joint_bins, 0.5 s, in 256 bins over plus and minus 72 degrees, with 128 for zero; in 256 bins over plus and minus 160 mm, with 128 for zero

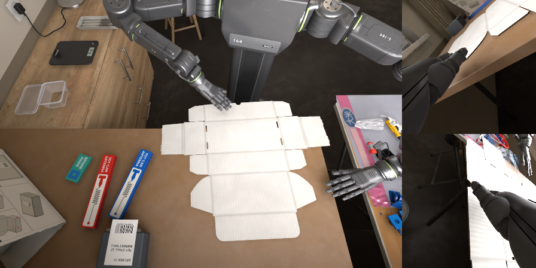R joints 103 63 -121 139 86 -37 -11, 327 -115 844, 0 -1 -100, 13 99 -1, 24, tips 47 87 62, 22 119 83, 3 129 86, -15 122 81, -33 104 71. L joints 81 74 -105 72 160 -51 -93, 525 410 816, 18 -27 -95, -56 76 -33, 23, tips 46 -87 63, 22 -120 81, 3 -125 90, -15 -122 81, -34 -104 70. Torso joints 632. Base. Camera 833 26 1560, -43 -16 -89, -30 95 -3

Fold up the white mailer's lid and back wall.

128 128 128 129 127 128 129 74 128 128 128 128 128 128 128 128 128 128 128 128 128 128 128 127 128 130 128 127 128 129 75 128 128 128 128 128 128 128 128 128 128 128 128 128 128 128 128 128 128 128
